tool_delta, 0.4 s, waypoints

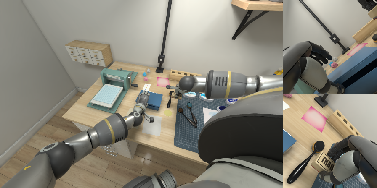R 222 480 445, 0 100 0, 29 0 96, 25, tips 13 19 104, 18 57 105, 3 57 105, -11 56 102, -23 54 92. L 38 513 432, 20 75 64, -22 67 -71, 57, tips 13 -4 105, 17 -74 105, 4 -74 105, -10 -74 102, -23 -76 92. Camera 1323, 0 73 69, 100 0 0

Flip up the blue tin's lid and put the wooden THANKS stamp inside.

R500500500500500500485t499515496i500492498m500496499r500497499l500500500 L500467473518500500498t500498499i500499501m500500500r500500500l500499500
